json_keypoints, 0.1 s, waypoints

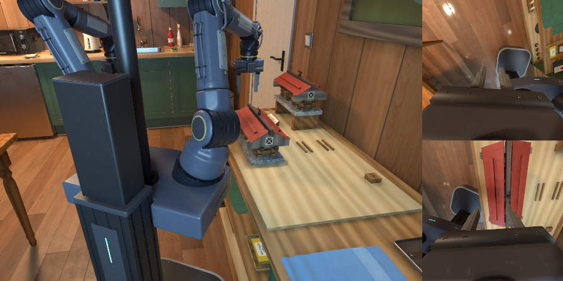R 475 -186 286, 0 0 -100, 51 -86 0, 59. L 316 328 283, 0 0 -100, 0 -100 0, 29. Base. Camera -627 -457 610, 83 33 -44, 36 -93 -1
{"right": {"points": [474.7, -185.8, 405.7, 454.8, -151.8, 285.6, 495.1, -220.3, 285.8]}, "left": {"points": [315.9, 327.6, 403.1, 316.0, 303.1, 283.1, 316.1, 352.1, 283.0]}, "base": [0.0, 0.0, 0.000]}

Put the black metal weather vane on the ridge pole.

{"right": {"points": [468.6, -176.0, 419.7, 448.9, -141.2, 299.8, 488.6, -210.0, 299.6]}, "left": {"points": [315.8, 326.4, 403.2, 315.6, 302.1, 283.2, 316.3, 351.1, 283.3]}, "base": [-0.1, -0.3, 0.000]}
